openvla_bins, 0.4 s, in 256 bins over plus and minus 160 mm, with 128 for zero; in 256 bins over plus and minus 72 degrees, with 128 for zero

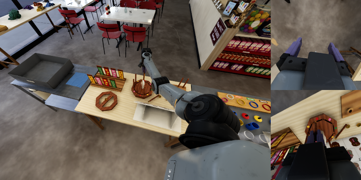R 89 -186 997, 1 58 82, 91 34 -25, 12. L -175 566 496, -17 51 85, 41 -75 53, 94. Base. Head -66 55. Camera 901, 0 -58 -82

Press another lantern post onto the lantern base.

112 132 134 128 127 127 0 128 128 128 128 128 128 255 128 128 128 128 128
